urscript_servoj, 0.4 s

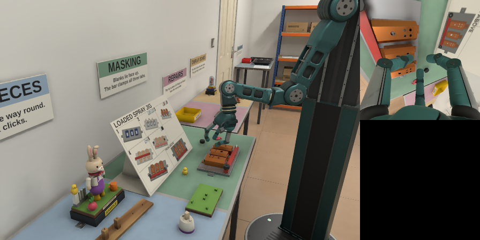R joints 45 13 88 15 -106 49, 372 -305 101, 9 -44 -89, -7 -90 44, 33, tips 0 -25 152, 22 12 152, -22 12 152. Torso joints 811. Base. Camera 1217 356 601, -65 -67 -36, -72 69 0
servoj([0.7820, 0.2338, 1.5329, 0.2577, -1.8486, 0.8599])
rq_move(198)
set_thumb([0.000, -0.025, 0.152])
set_index([0.022, 0.012, 0.152])
set_middle([-0.022, 0.012, 0.152])
set_torso([0.811])
set_base([0.000, 0.000, 0.0000])

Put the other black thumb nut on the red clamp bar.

servoj([0.8815, 0.2774, 1.4671, -0.0329, -1.9370, 0.0380])
set_index([0.021, 0.013, 0.152])
set_middle([-0.021, 0.012, 0.152])
set_base([0.000, 0.000, 0.0001])
